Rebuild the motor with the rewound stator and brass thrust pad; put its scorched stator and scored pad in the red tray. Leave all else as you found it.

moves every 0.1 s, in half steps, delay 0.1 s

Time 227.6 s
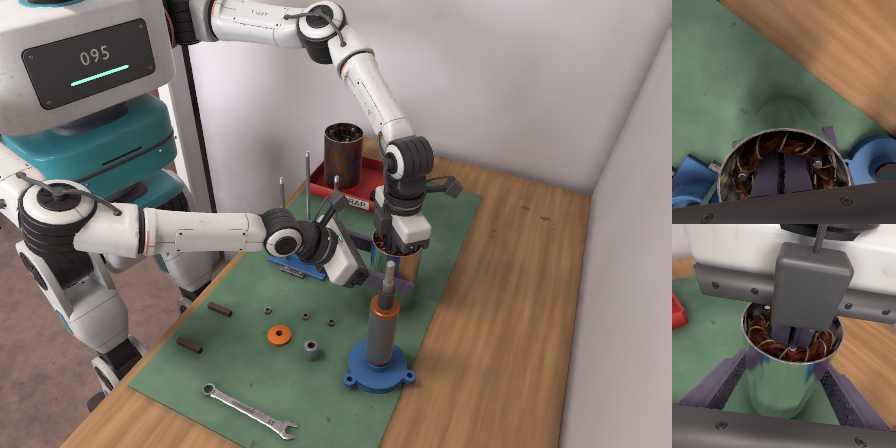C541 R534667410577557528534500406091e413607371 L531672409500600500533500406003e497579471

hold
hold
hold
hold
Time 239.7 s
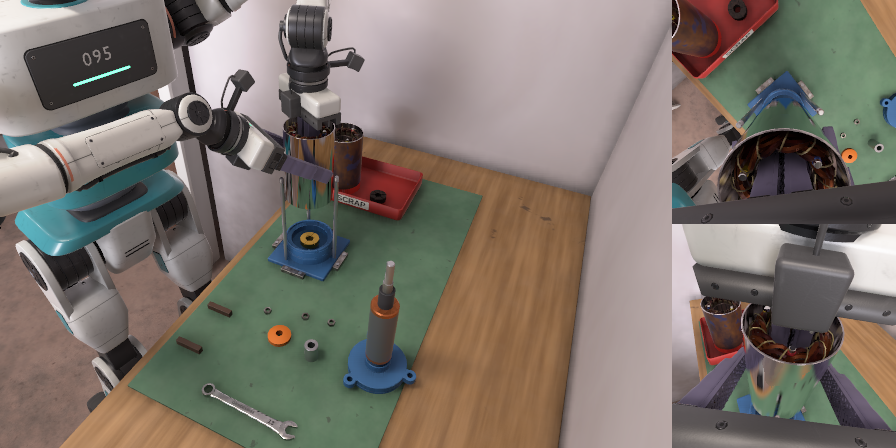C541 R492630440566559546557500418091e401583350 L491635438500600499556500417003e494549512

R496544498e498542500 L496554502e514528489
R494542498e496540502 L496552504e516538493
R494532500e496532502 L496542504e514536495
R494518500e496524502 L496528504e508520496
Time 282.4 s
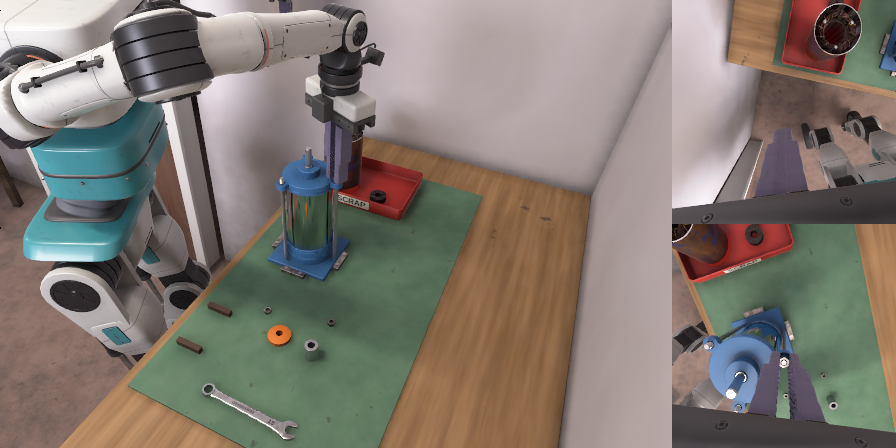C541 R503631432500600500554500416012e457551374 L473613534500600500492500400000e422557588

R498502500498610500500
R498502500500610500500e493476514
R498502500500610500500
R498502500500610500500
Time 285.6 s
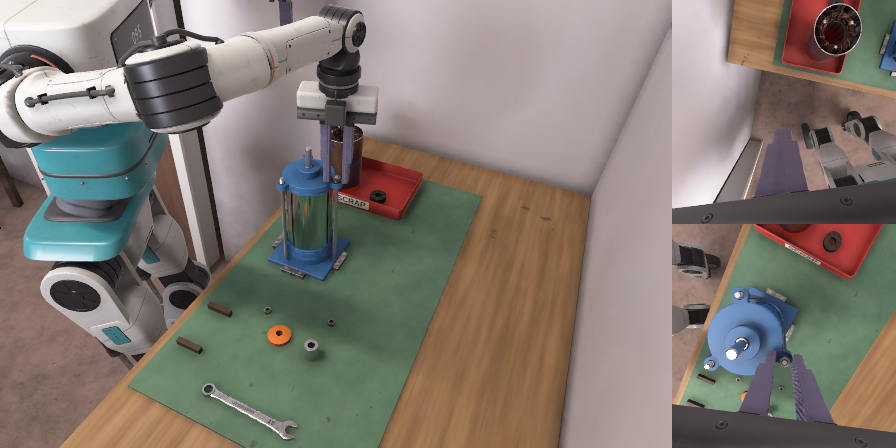C541 R503632432500600500600500498022e459560372 L473613534500600500492500400000e422557588

R500500500500394500500
R500500500500394500500
R500500500500394500500e502508498
R500500500500394500500
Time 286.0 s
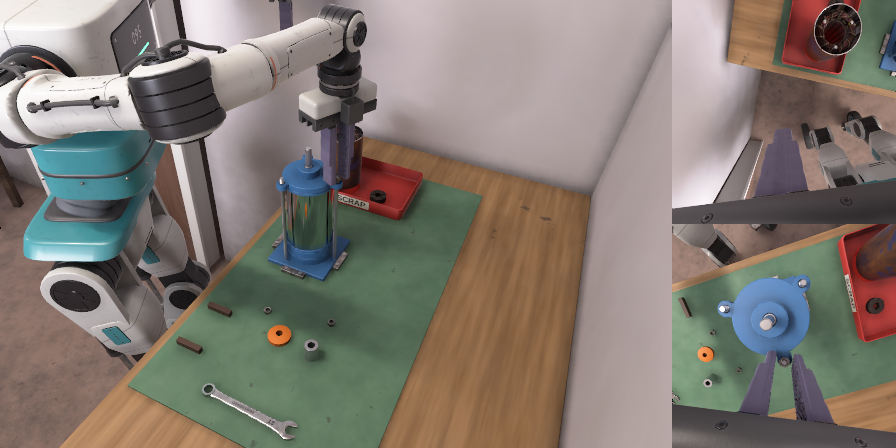C541 R503631432500600500571500571022e460563371 L473613534500600500492500400000e422557588

R500500500500394500500
R500500500500396500500
R500500500500396500500e502504502
R500500500500402500500
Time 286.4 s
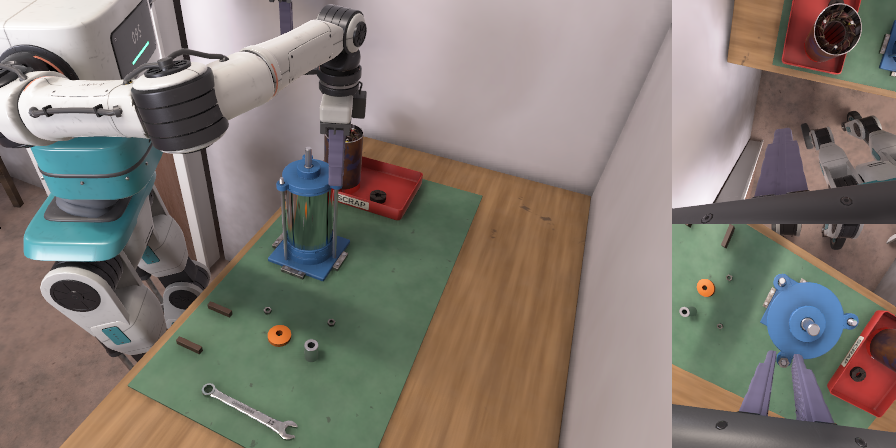C541 R503631432500600500498500600022e460565370 L473613534500600500492500400000e422557588

R500500500500438500500
hold
hold
R500500500498500500478
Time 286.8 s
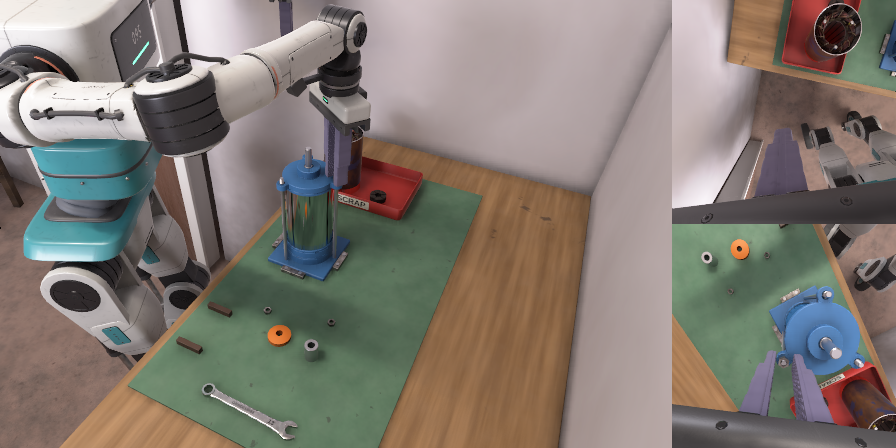C541 R503631432500600500453500588022e460566370 L473613534500600500492500400000e422557588

hold
hold
hold
R500500500500508500500
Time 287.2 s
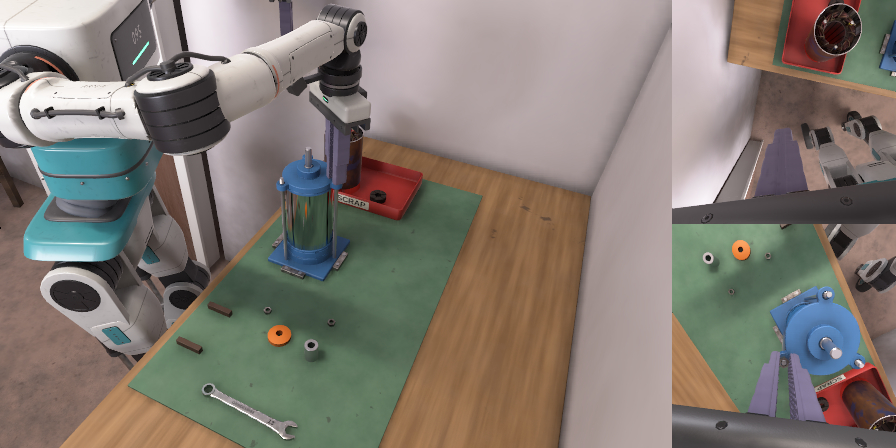C541 R503631432500600499452500588012e460566371 L473613534500600500492500400000e422557588

R500500500500546500500
R500500500500588500500
R500500500500606500500
R500500500500610500500e496486500
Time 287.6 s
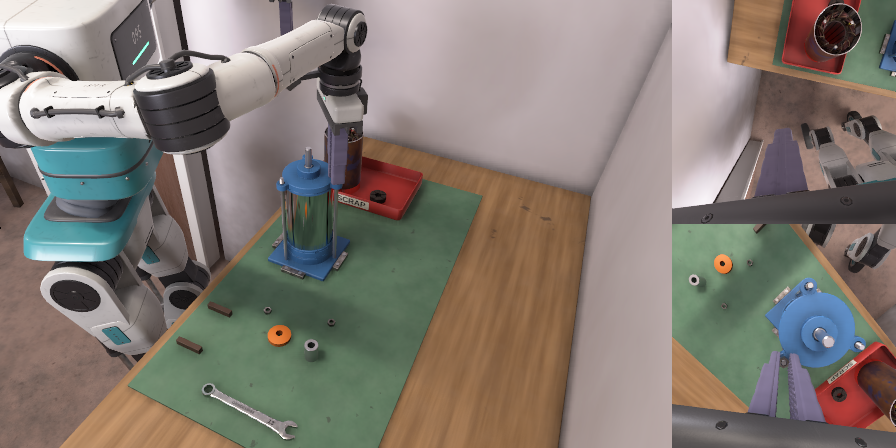C541 R503632432500600500485500599012e460565371 L473613534500600500492500400000e422557588

R500500500500610498500
R500500500500610498500
R500500498500610500500
R500500498500610500500e496486502
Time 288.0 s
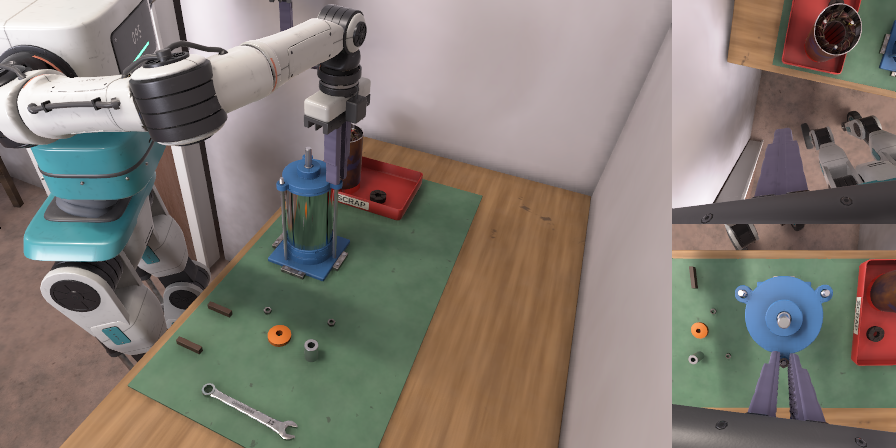C541 R503632432500600500564500577012e460563371 L473613534500600500492500400000e422557588

R500500498500610500500
R500500498500610500500
R500500498500610500500
R500500498500610500500e496482504
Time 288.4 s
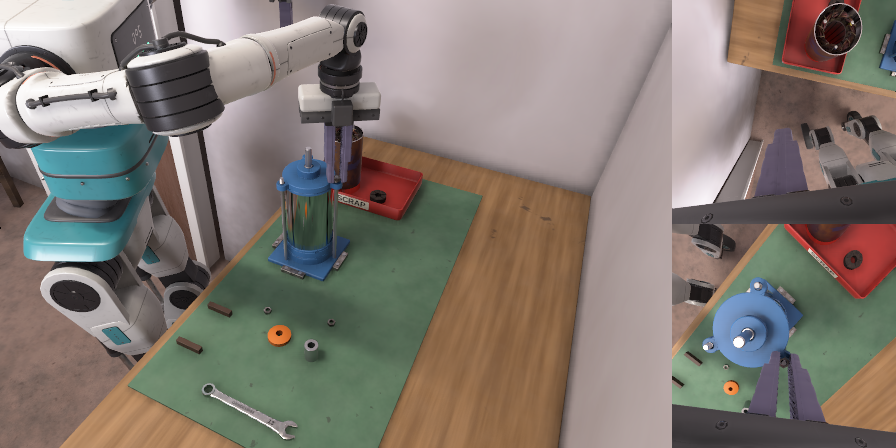C541 R503632432500600500600500504012e459560372 L473613534500600500492500400000e422557588

R500500498500610500500
R500500498500610500500
R498500498500610500500
R498500498500610500500e494478508
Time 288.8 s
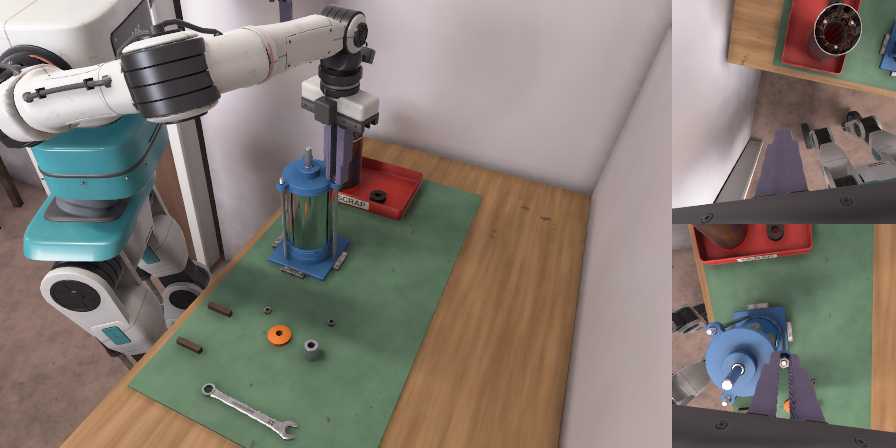C541 R503632432500600500570500429012e458557372 L473613534500600500492500400000e422557588

R498500498498610500500
R498500500498610500500
R498500500500610500500
R498500500500608500500
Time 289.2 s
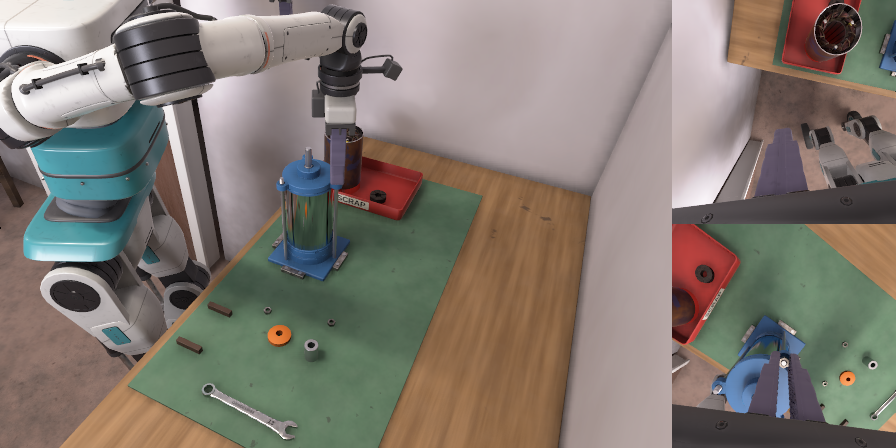C541 R504632432500600500494500400012e457553374 L473613534500600500492500400000e422557588

R498500500500608500500e495476512
R498500500500610500500
R498500500500610500500
R498500500500610500500
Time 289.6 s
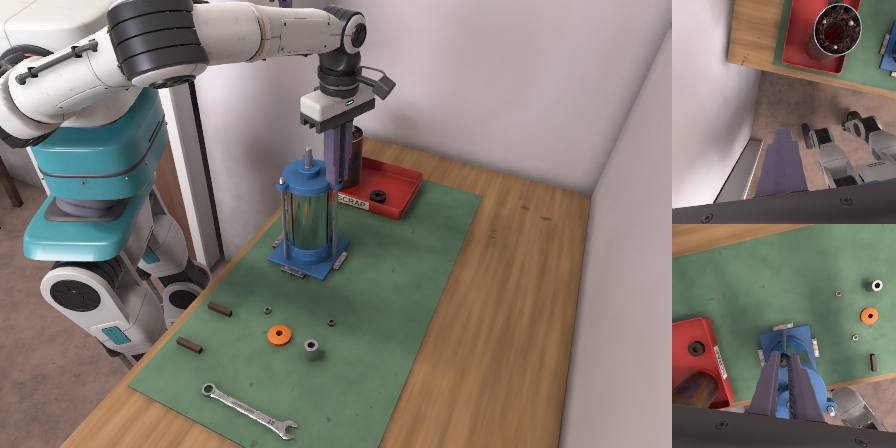C541 R503632432500600500422500438012e456548376 L473613534500600500492500400000e422557588

R498500500500610500500
R500500500500602500510
R500500500500564500500e495484514
hold
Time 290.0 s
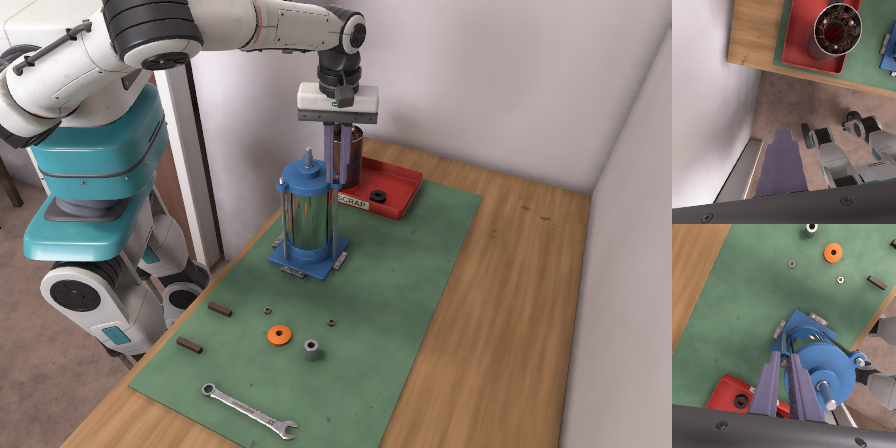C541 R503632432500600500401500514012e454544379 L473613534500600500492500400000e422557588

R500500500500502500500
hold
hold
R500500500500456500500
R500500500500410500500
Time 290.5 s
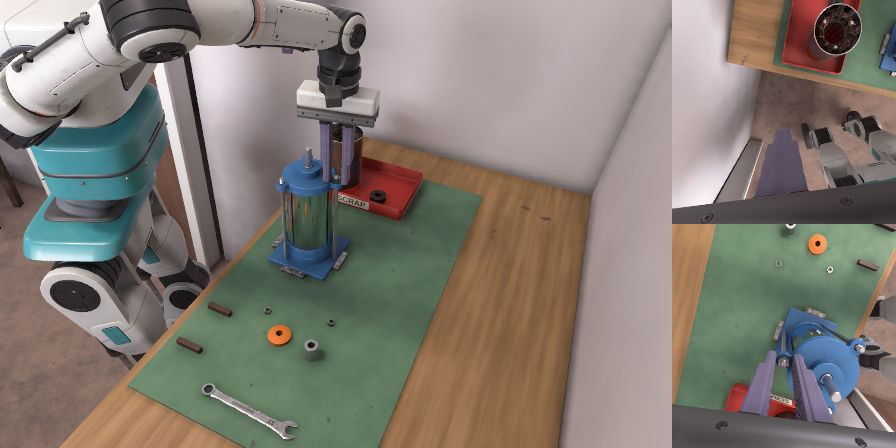C541 R503632432500600500403500524022e454543380 L473613534500600500492500400000e422557588

R500500500500394500500
R502500500500394500500
R502500500500396500500
R500500500500396500500e506516492
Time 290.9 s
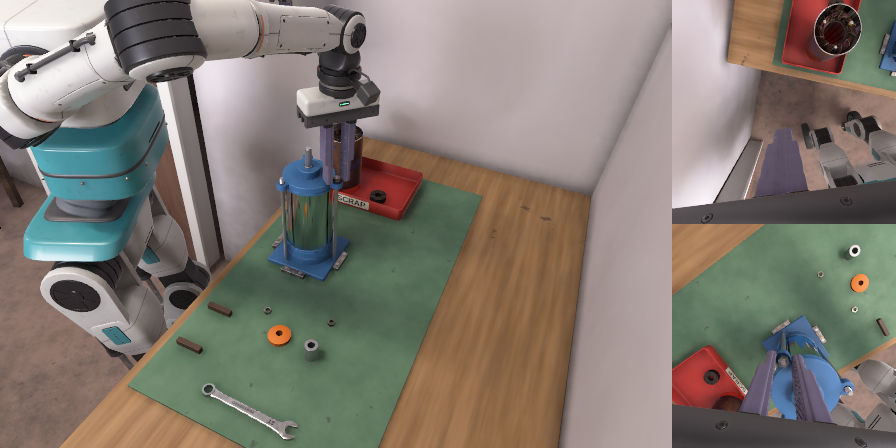C541 R503632432500600500412500452022e456548376 L473613534500600500492500400000e422557588

R500500500500394500500
R500500500500394500500
R500502500500394500500
R500500498500394500500
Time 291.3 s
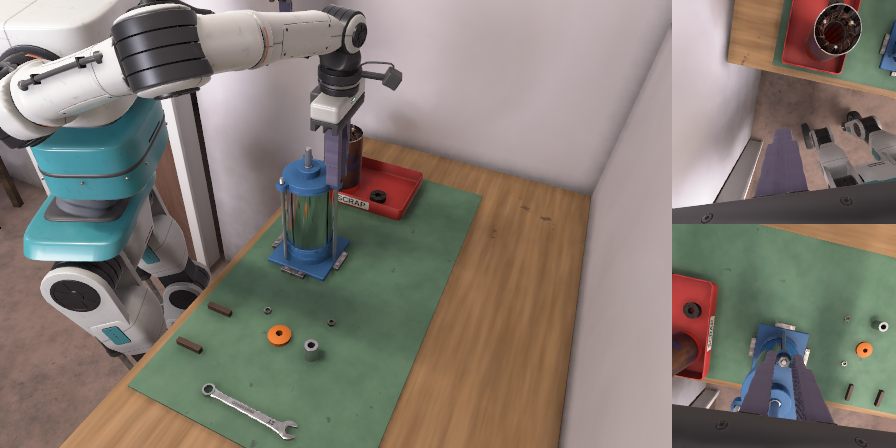C541 R503632432500600500473500404022e457552374 L473613534500600500492500400000e422557588

R500500500500394500500e504512496
R500500500500396500500
R500500502500396500500
R500500500500394500500
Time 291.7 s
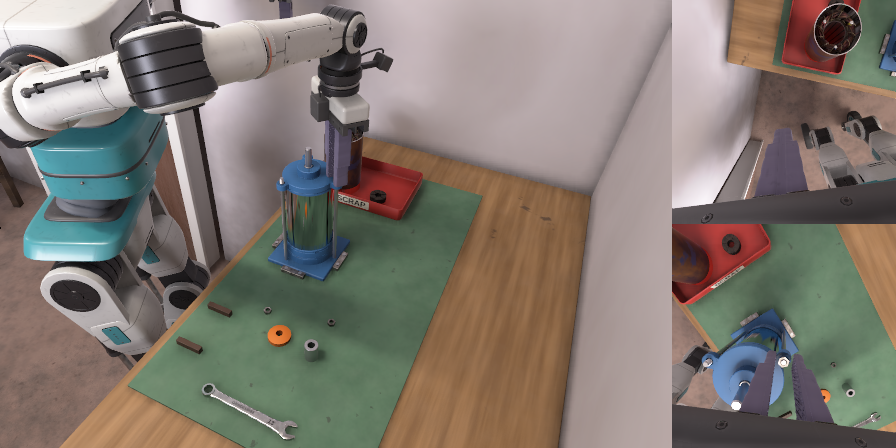C541 R503632432500600500551500414022e458556373 L473613534500600500492500400000e422557588

R500500498500394500500
R500500500500394500500e502510496
R500502500500394500500
R500500500500394500500
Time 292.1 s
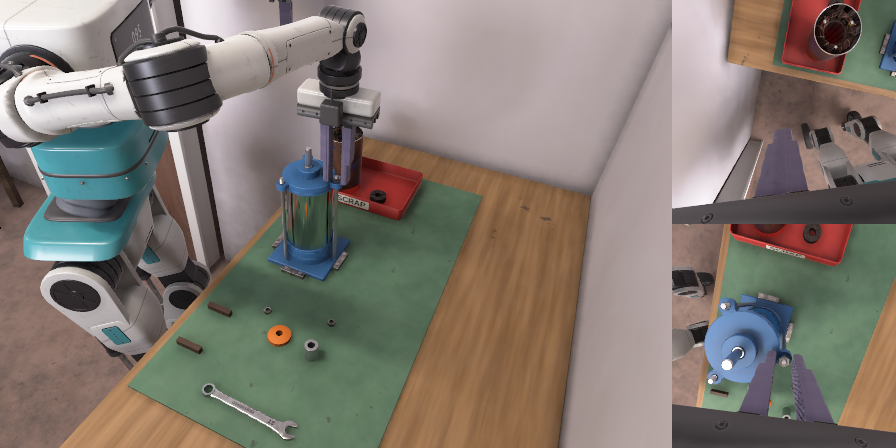C541 R503632432500600500597500477022e459559372 L473613534500600500492500400000e422557588

R500500500500396500500
R500500500500396500500
R500500500500394500500e502508500
R500500500500394500500
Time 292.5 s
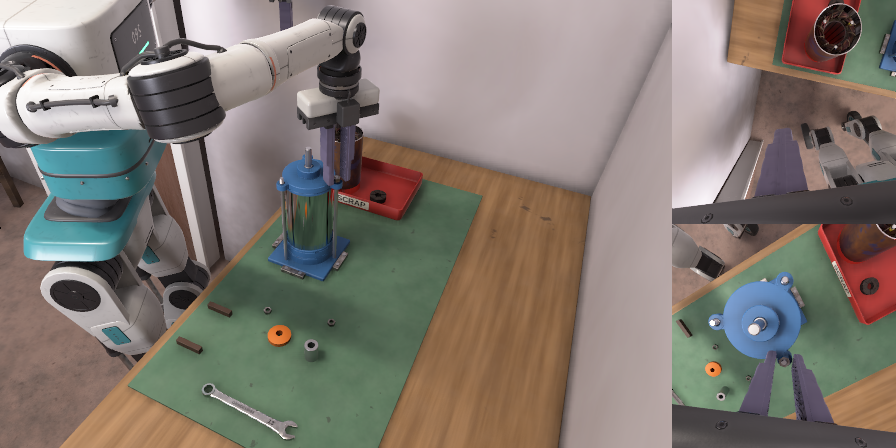C541 R503632432500600500584500554022e459562371 L473613534500600500492500400000e422557588

R500500500500394500500
R500500500498394500500
R500500500498394500500
R500500500500402500500e502504500
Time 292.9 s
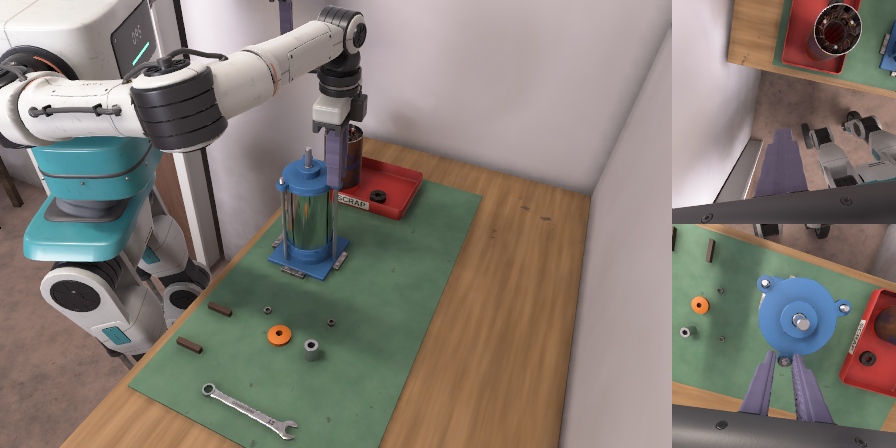C541 R503632432500600500519500598022e460565370 L473613534500600500492500400000e422557588

R500500500500440500500
R500500500500480500500
hold
R500500500500500500478
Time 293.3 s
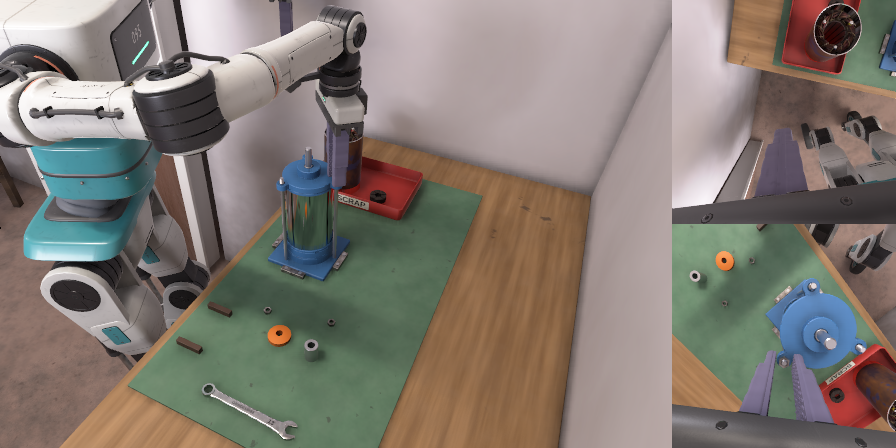C541 R503632432500600500472500596022e460566370 L473613534500600500492500400000e422557588

hold
hold
hold
hold
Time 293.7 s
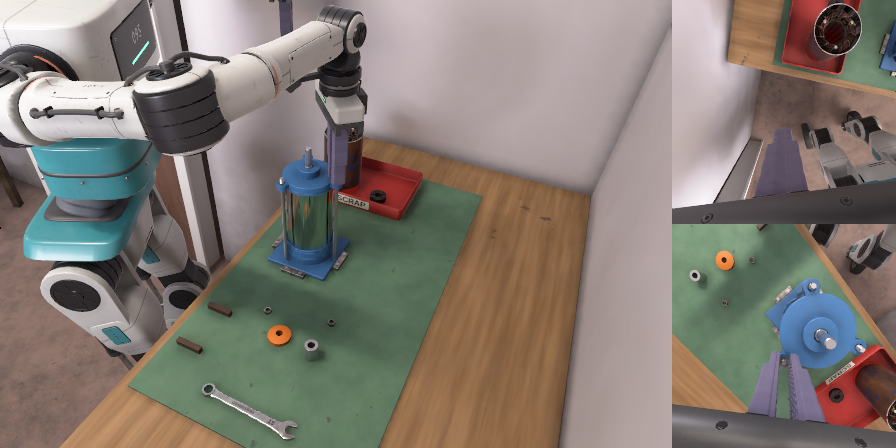C541 R503632432500600500472500596012e460566370 L473613534500600500492500400000e422557588

hold
R500500500500508500500
R500500500500548500500
R500500500500588500500
R500500500500606500500
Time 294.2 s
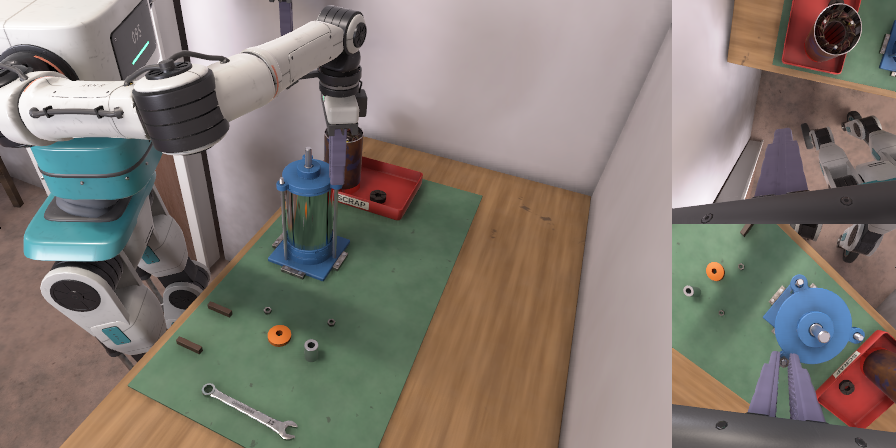C541 R503632432500600500497500600012e460565370 L473613534500600500492500400000e422557588

R500500500500608500500e496484502
R500500500500610500500
R500500500500610500500
R500500500500610500500
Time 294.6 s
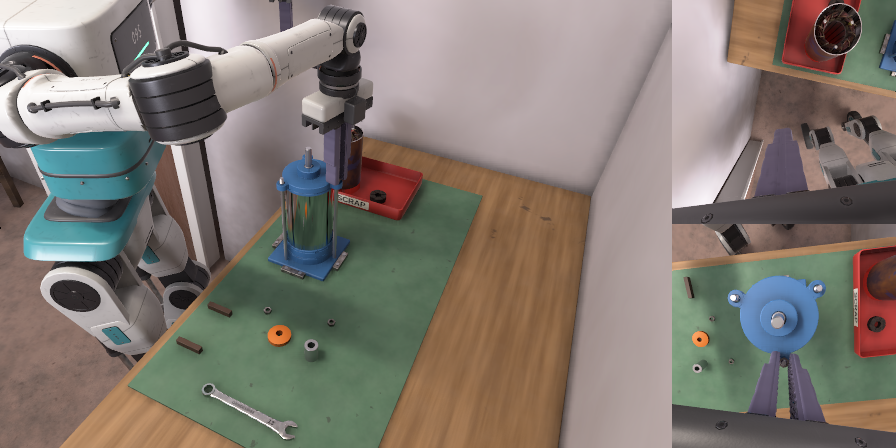C541 R503632432500600500571500570012e460563371 L473613534500600500492500400000e422557588

R500500500500610500500
R500500500500610500500e494482502
R500500500500610500500
R500500500500610500500
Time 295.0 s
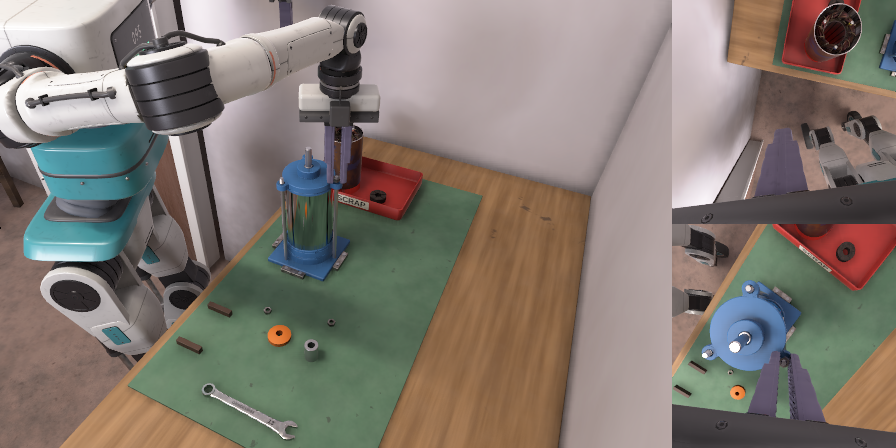C541 R503632432500600500600500494012e459560372 L473613534500600500492500400000e422557588

R500500500500610500500
R500500500500610500500e494480504
R500500500500610500500
R500500500500608500500
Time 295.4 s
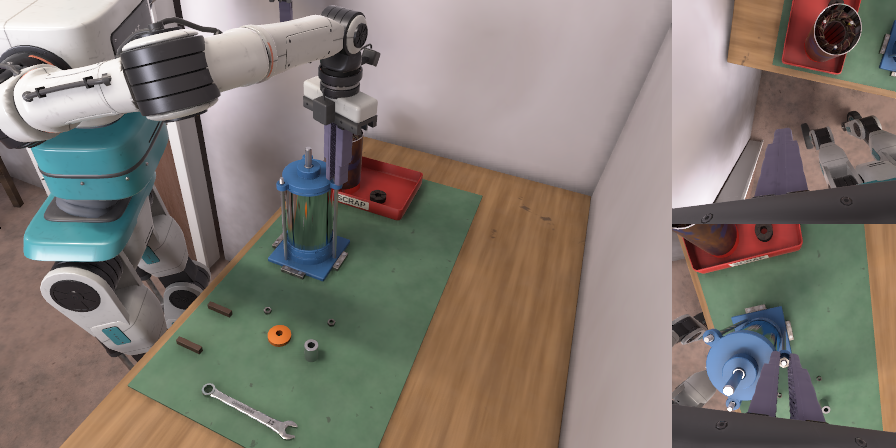C541 R503632432500600500562500422012e458557373 L473613534500600500492500400000e422557588

R500500500500608500500
R500500500500610500500
R498500500500610500500
R498500500498610500500e492476510
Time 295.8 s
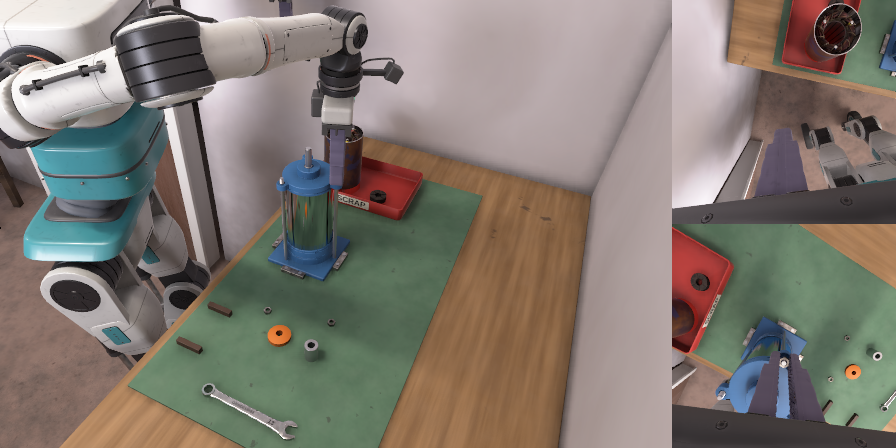C541 R503632432500600500484500401012e457554374 L473613534500600500492500400000e422557588

R498500500498610500500
R500500500500610500500
R500500500500610500500
R500500500500610500500e493474516
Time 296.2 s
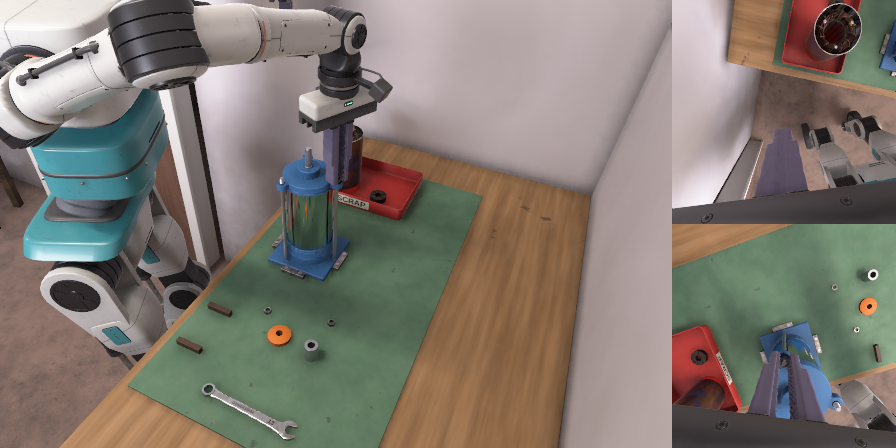C541 R503632432500600500416500446012e456549376 L473613534500600500492500400000e422557588

R500500500500602500510
R500500500500564500500
hold
hold
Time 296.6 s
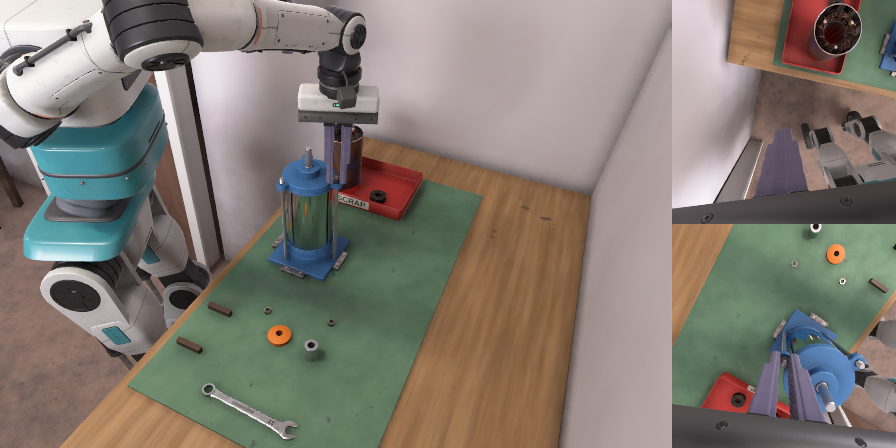C541 R503632432500600500400500503013e455545378 L473613534500600500492500400000e422557588

hold
hold
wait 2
R500500500500456500500
R500500500500412500500
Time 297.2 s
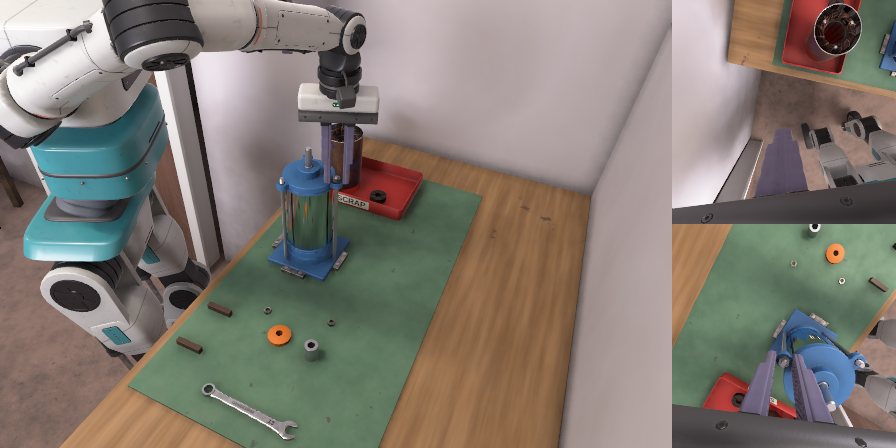C541 R503632432500600500400500498022e455545378 L473613534500600500492500400000e422557588

R500500500500396500500
R500500500500394500500
R500500498500394500500
R500502500500394500500
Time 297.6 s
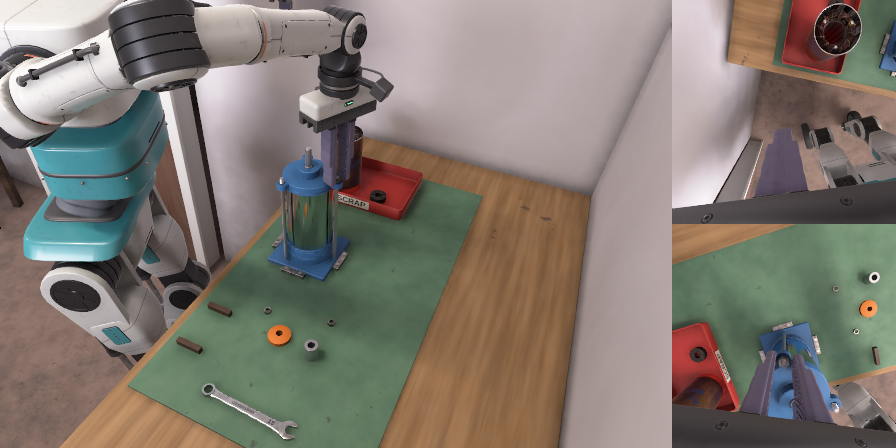C541 R503632432500600500431500428022e456550375 L473613534500600500492500400000e422557588

R500502500500394500500e504514494
R500500500500394500500
R500498500500396500500
R500500500500396500500
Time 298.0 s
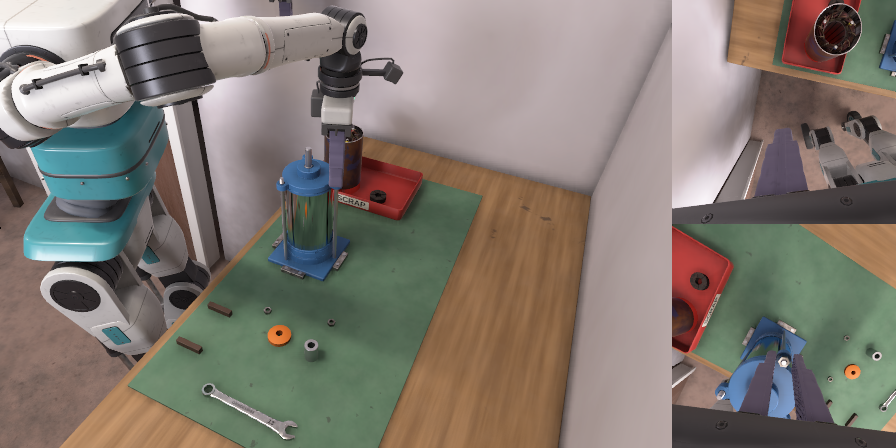C541 R503632432500600500504500400022e457553374 L473613534500600500492500400000e422557588

R500500500500394500500
R500500500500394500500e502512494
R500500500500394500500
R500500500500394500500
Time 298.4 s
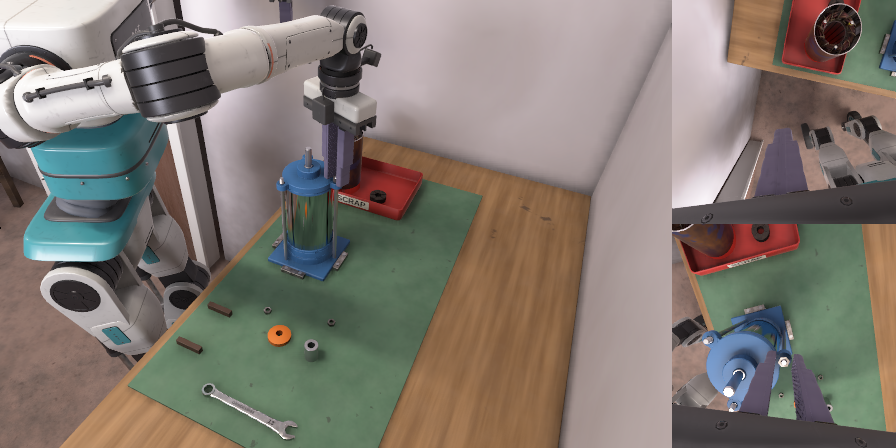C541 R503632432500600500575500434022e458557373 L473613534500600500492500400000e422557588

R500500500500394500500
R500502500500396500500e502510496
R500500500500396500500
R500500500500394500500
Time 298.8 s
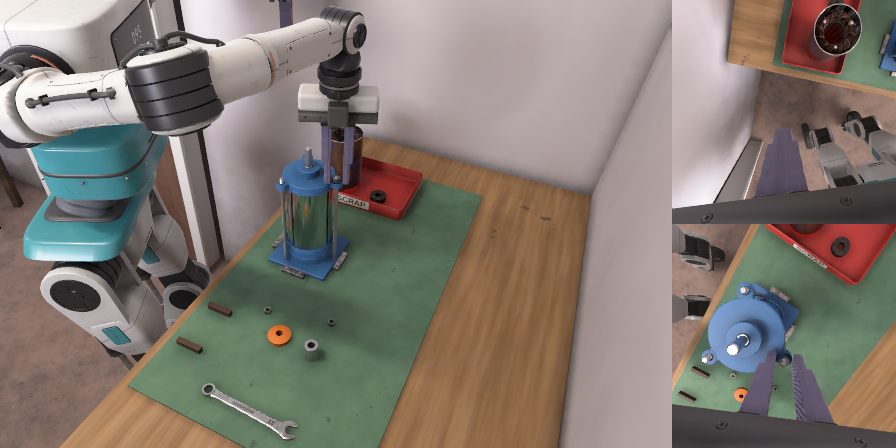C541 R503632432500600500600500508022e459560372 L473613534500600500492500400000e422557588

R500502500500394500500
R500500500500394500500
R500500500500394500500e502506500
R500500500500394500500
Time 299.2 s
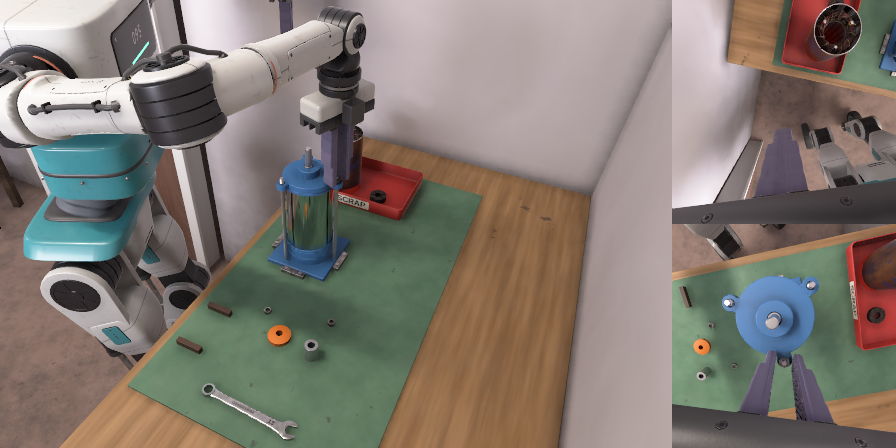C541 R503632432501600500563500578022e460564371 L473613534500600500492500400000e422557588

R500500500498394500500
R500500500498396500500
R500500500500396500500
R500500500500402500500
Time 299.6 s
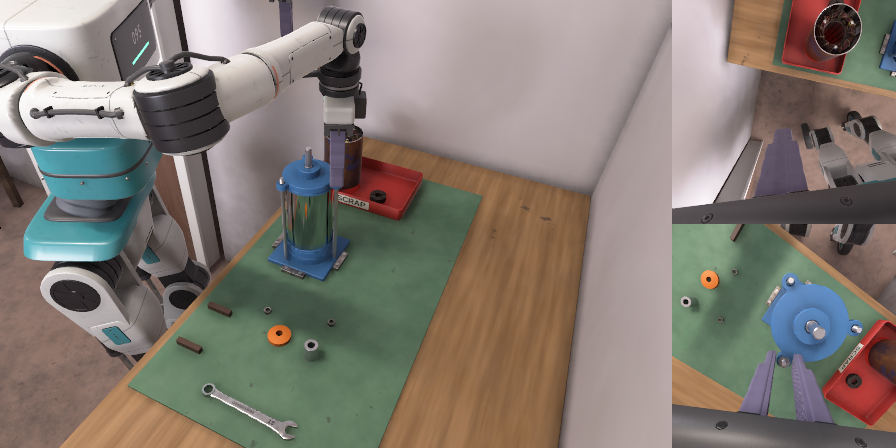C541 R503632432500600500488500599022e460566371 L473613534500600500492500400000e422557588

R500500500500438500500e502500504
hold
R500500500500498500500
R498502500500500500478
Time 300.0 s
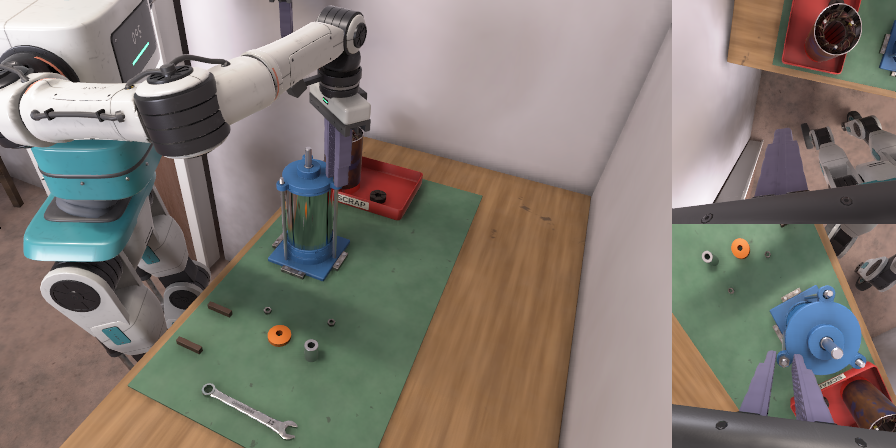C541 R503632432500600500453500588022e460566370 L473613534500600500492500400000e422557588

hold
R500500500
hold
R500500500500508500500
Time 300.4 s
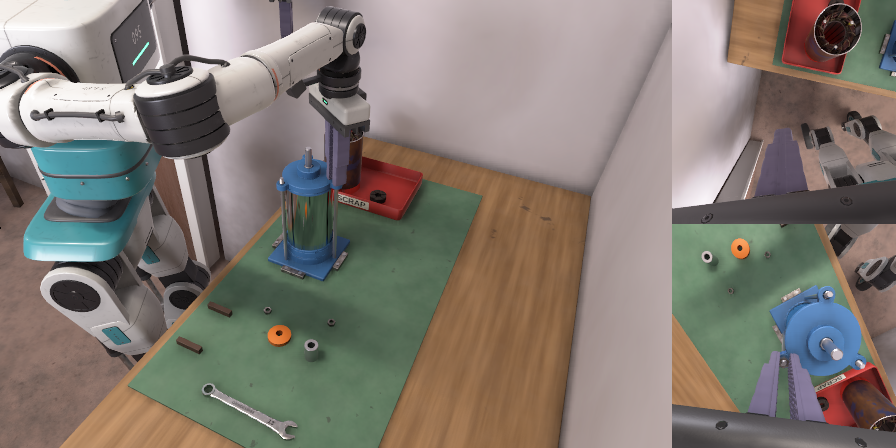C541 R503632432500600500452500588012e460566370 L473613534500600500492500400000e422557588

R500500500500546500500
R500500500500588500500
R500500500500606500500
R500500500500610500500e498486504
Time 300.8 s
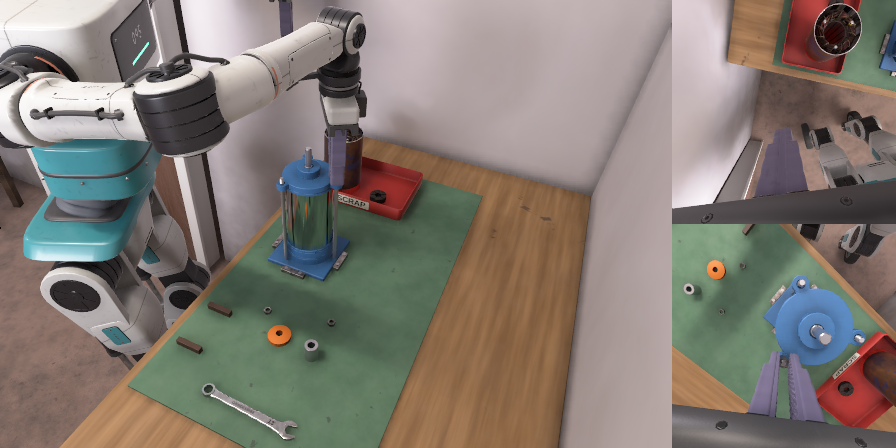C541 R503632432500600500495500600012e460566370 L473613534500600500492500400000e422557588

R500500500500610500500
R500500500500610500500
R500500500500610500500
R500500498500610500500e496484502
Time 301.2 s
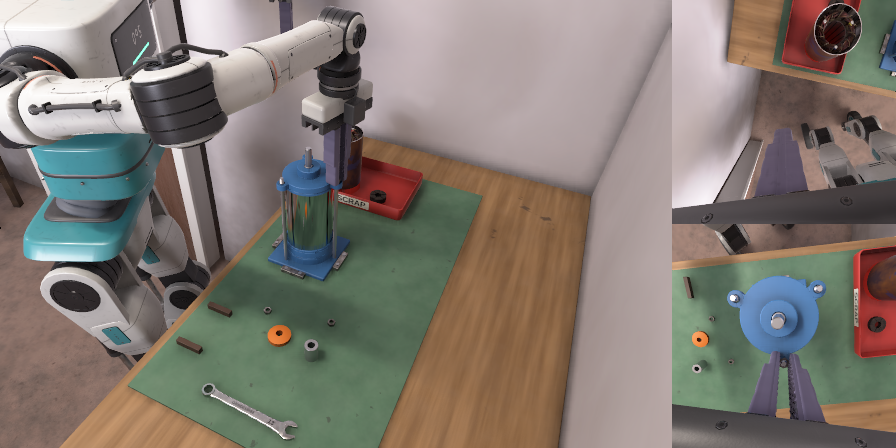C541 R503632432500600500571500570012e460564371 L473613534500600500492500400000e422557588

R500500498500610500500
R500500498500610500500
R500500498500610500500
R500500498500610500500e496482504
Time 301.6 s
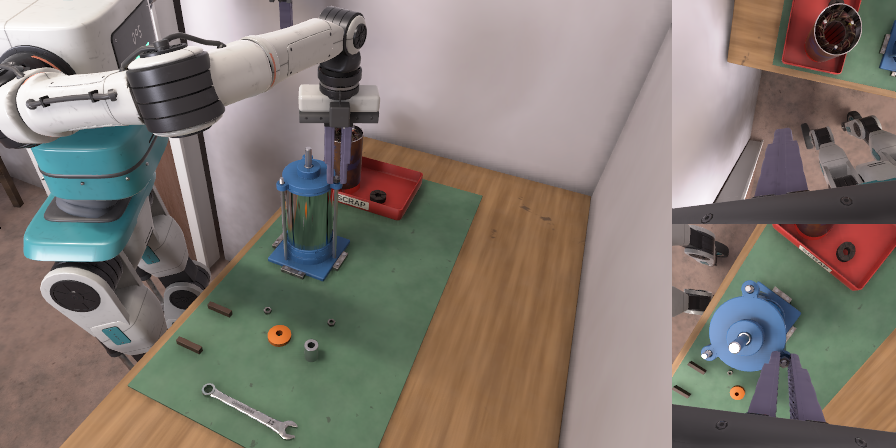C541 R503632432500600500600500494012e459561372 L473613534500600500492500400000e422557588

R500500498500610500500
R500500498500610500500
R498500498500610500500
R498500498500610500500e494480506
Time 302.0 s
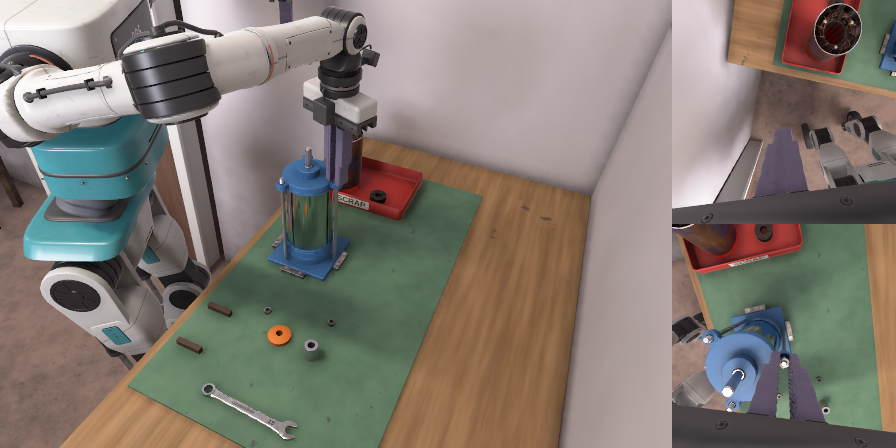C541 R503632432500600500562500422012e458558372 L473613534500600500492500400000e422557588

R498500498500610500500
R498500500500610500500
R498500500500610500500
R498500500500608500500
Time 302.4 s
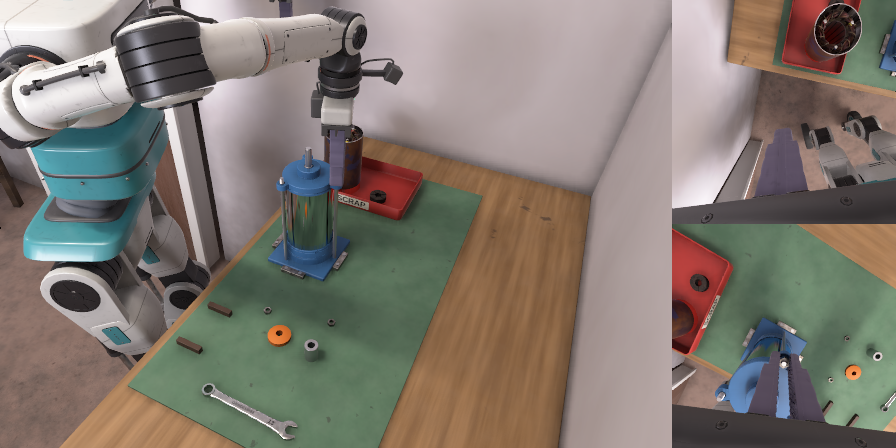C541 R504632432500600500483500401012e457554374 L473613534500600500492500400000e422557588

R498500500500608500500e495476512
R498500500500610500500
R498500500500610500500
R498500500500610500500
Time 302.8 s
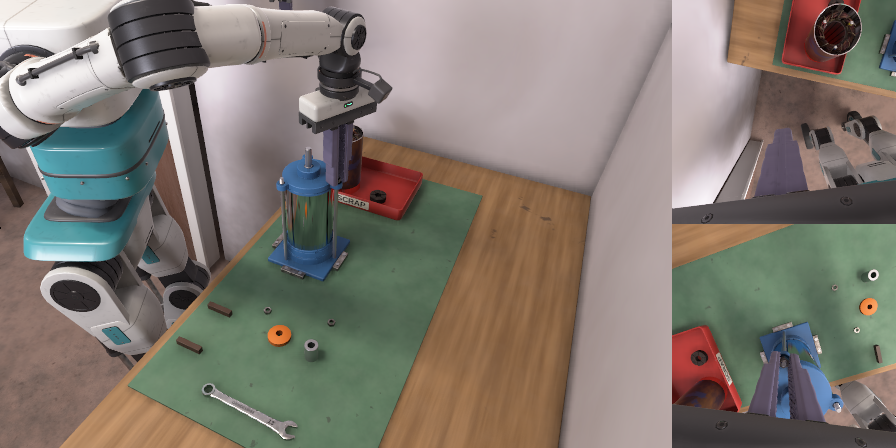C541 R503632432500600500416500446012e456549376 L473613534500600500492500400000e422557588

R498500500500610500500
R500500500500602500510
R500500500500564502500
hold
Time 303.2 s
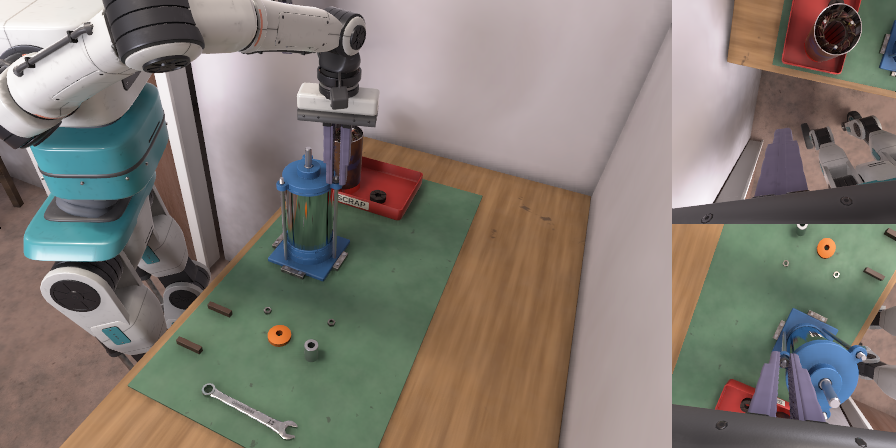C541 R503632432500600500402500520012e455545378 L473613534500600500492500400000e422557588

R500500500500502500500
hold
hold
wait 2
R500500500500456500500
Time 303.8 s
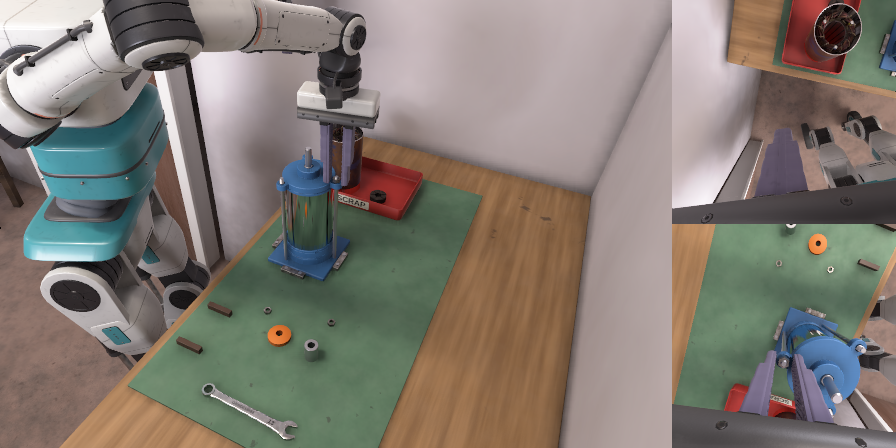C541 R503632432500600500403500524022e455545378 L473613534500600500492500400000e422557588

R500500500500410500500e504512492
R500500500500396500500
R500500500500396500500
R500500500500394500500
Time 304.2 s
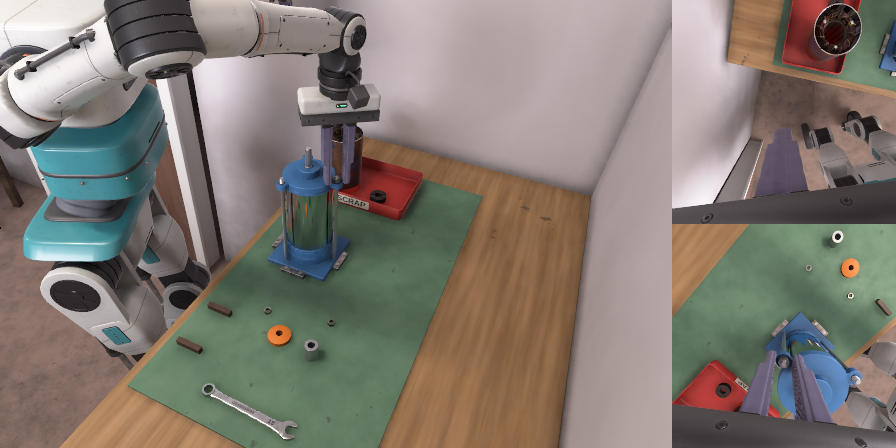C541 R503632432500600500404500471022e455547377 L473613534500600500492500400000e422557588

R500500500500394500500
R500500500500394500500
R500500500500394500500
R500500500500394500500e504514494
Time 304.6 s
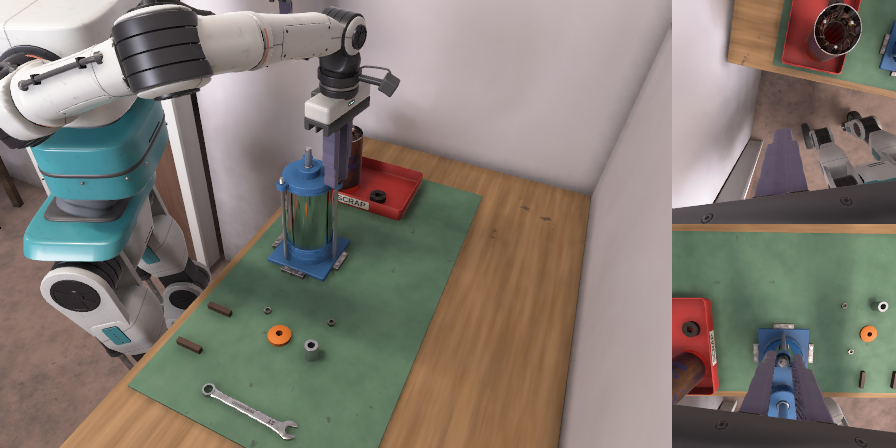C541 R503632432500600500455500411022e457552374 L473613534500600500492500400000e422557588

R500500500500396500500
R500500500500396500500
R500502500500394500500
R500500500500394500500
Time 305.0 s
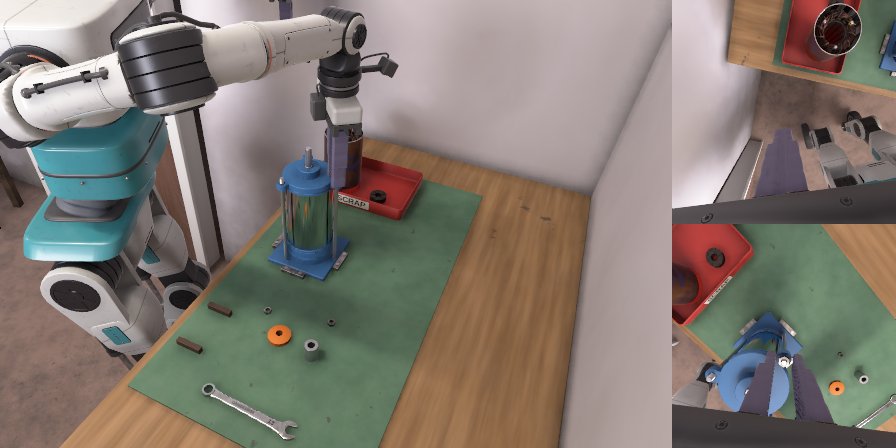C541 R503632432500600500532500405022e458556373 L473613534500600500492500400000e422557588

R500500500500394500500e502510496
R500500500500394500500
R500500500500394500500
R500500500500396500500
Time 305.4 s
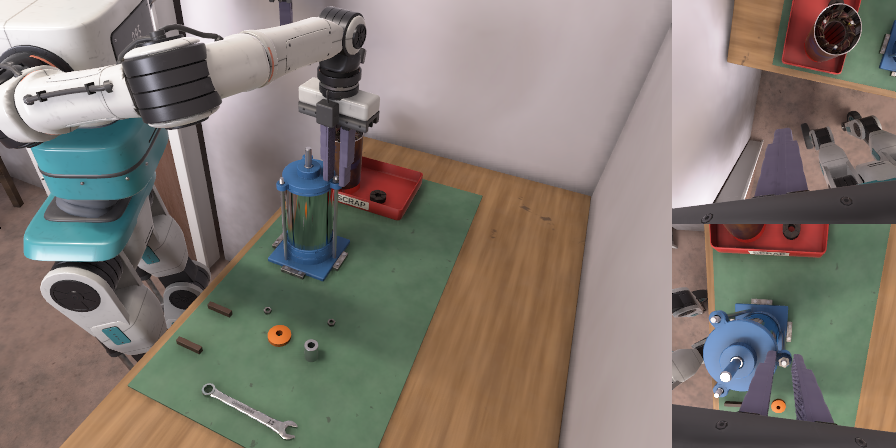C541 R503632432500600500591500458022e459559372 L473613534500600500492500400000e422557588

R500500500500396500500
R500500500500394500500e502508498
R500500500500394500500
R500500500500394500500
